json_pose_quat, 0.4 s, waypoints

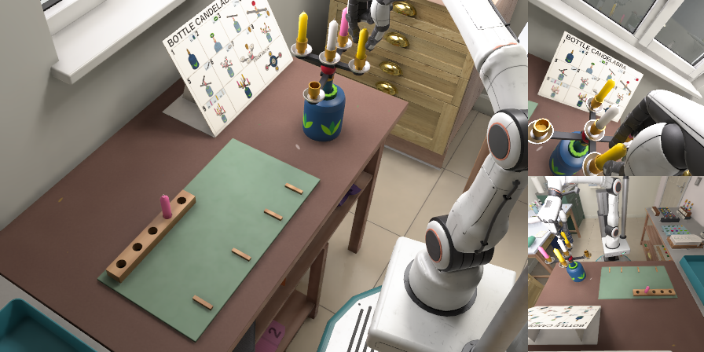R 394 -340 1108, 2 1 -100, 87 -50 2, 6, tips 18 48 176, 24 86 178, 9 64 89, -14 61 79, -32 59 72. Camera 188 834 1934, 24 -62 -75, -93 -37 1
{"arm": {"position": [0.394, -0.340, 1.108], "rotation": [0.002, 0.865, 0.501, 0.012], "gripper": 0.006, "thumb": [0.018, 0.048, 0.176], "index": [0.024, 0.086, 0.178], "middle": [0.009, 0.064, 0.089], "ring": [-0.014, 0.061, 0.079], "little": [-0.032, 0.059, 0.072]}}

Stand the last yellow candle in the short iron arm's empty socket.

{"arm": {"position": [0.394, -0.341, 1.111], "rotation": [0.001, 0.866, 0.501, 0.012], "gripper": 0.013, "thumb": [0.019, 0.041, 0.176], "index": [0.022, 0.092, 0.178], "middle": [0.009, 0.063, 0.095], "ring": [-0.014, 0.059, 0.083], "little": [-0.031, 0.057, 0.076]}}
